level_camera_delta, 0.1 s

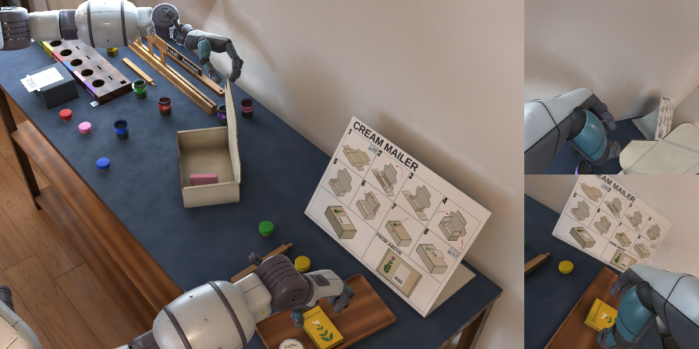R 117 1257 811, -1 100 1, 86 0 52, 73, tips 21 11 153, 30 105 154, 5 105 154. L -113 1144 1536, 30 47 -83, -94 0 -35, 24, tips 21 -36 153, 29 -80 154, 6 -80 154. Base. Camera 1324, 0 71 70, 100 0 0

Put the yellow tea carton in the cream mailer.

R505523491500500500501t500500500i500500500m500500500 L500500500500500500501t500500500i500500500m500500500 B500500500
